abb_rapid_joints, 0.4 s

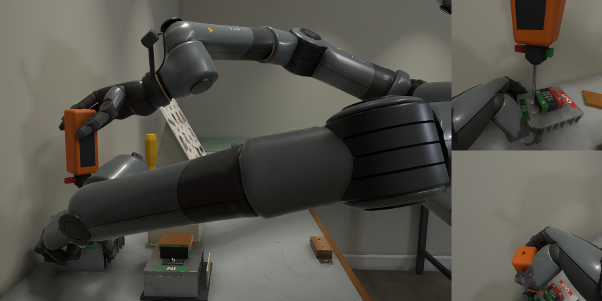R joints 114 29 -96 62 -113 49 -46, 743 125 1091, 52 62 -59, 77 -64 1, 36, tips 17 17 124, 25 69 125, 6 69 124, -15 69 121. L joints 75 58 -86 66 -62 26 -155, 735 136 878, 5 -58 -81, -100 -10 1, 71, tips 16 -2 124, 28 -90 125, 6 -88 124, -14 -43 57. Torso joints 556. Base. Camera 418 770 1160, 11 -98 -15, -99 -11 1
T_ROB_R: MoveAbsJ [114.1,28.8,-95.8,62.1,-113.4,49.0,-45.9], vmax, fine, tool0;
T_ROB_R: g_MoveTo 35.6;
T_ROB_R: Set_thumb [16.7,16.6,123.7];
T_ROB_R: Set_index [25.5,68.5,124.5];
T_ROB_R: Set_middle [5.6,68.8,124.1];
T_ROB_R: Set_ring [-14.6,69.4,121.0];
T_ROB_L: MoveAbsJ [74.6,58.4,-86.1,65.9,-61.9,25.5,-155.4], vmax, fine, tool0;
T_ROB_L: g_MoveTo 70.5;
T_ROB_L: Set_thumb [16.2,-2.1,123.6];
T_ROB_L: Set_index [27.5,-90.4,124.7];
T_ROB_L: Set_middle [5.6,-88.0,124.3];
T_ROB_L: Set_ring [-13.5,-42.6,56.6];
Set_torso [555.7];
Set_base [0.0,0.0,0.0];

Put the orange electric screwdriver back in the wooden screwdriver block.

T_ROB_R: MoveAbsJ [113.8,28.7,-96.1,62.4,-114.0,48.8,-45.1], vmax, fine, tool0;
T_ROB_R: g_MoveTo 20.7;
T_ROB_R: Set_thumb [21.5,56.6,110.8];
T_ROB_R: Set_index [24.5,48.5,118.5];
T_ROB_R: Set_middle [5.6,55.3,118.5];
T_ROB_R: Set_ring [-16.6,64.8,120.3];
T_ROB_L: MoveAbsJ [74.4,58.3,-86.0,65.7,-61.7,25.6,-155.5], vmax, fine, tool0;
T_ROB_L: g_MoveTo 55.6;
T_ROB_L: Set_thumb [20.2,-41.1,118.6];
T_ROB_L: Set_index [25.6,-69.2,123.6];
T_ROB_L: Set_middle [5.6,-67.5,121.1];
T_ROB_L: Set_ring [-13.4,-42.2,56.9];
